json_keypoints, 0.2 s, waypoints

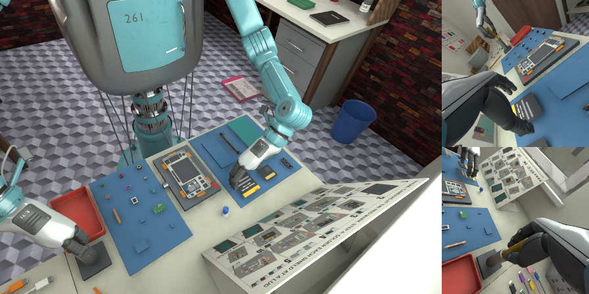R 492 -365 128, 1 1 -100, 87 50 2, 9, tips 16 34 125, 24 58 125, 6 58 125. L 524 65 51, 1 0 -100, -9 100 0, 81, tips 15 1 124, 21 -94 125, 4 -94 125. Base. Camera 761 -257 641, -47 42 -77, 58 81 9
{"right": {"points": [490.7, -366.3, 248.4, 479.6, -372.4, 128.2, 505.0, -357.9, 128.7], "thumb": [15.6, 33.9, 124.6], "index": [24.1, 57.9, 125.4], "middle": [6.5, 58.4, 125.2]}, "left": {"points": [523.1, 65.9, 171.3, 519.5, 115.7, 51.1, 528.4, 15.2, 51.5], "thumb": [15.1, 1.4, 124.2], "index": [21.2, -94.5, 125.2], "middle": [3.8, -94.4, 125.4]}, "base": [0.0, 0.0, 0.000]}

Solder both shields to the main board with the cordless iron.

{"right": {"points": [490.6, -366.2, 244.6, 483.8, -370.1, 124.4, 501.2, -360.2, 124.8], "thumb": [16.1, 37.4, 124.1], "index": [23.6, 55.4, 124.9], "middle": [6.5, 57.4, 125.2]}, "left": {"points": [523.2, 66.2, 171.3, 519.7, 116.0, 51.1, 528.6, 15.5, 51.5], "thumb": [15.3, 1.9, 124.2], "index": [21.1, -94.0, 125.5], "middle": [3.9, -94.1, 125.4]}}
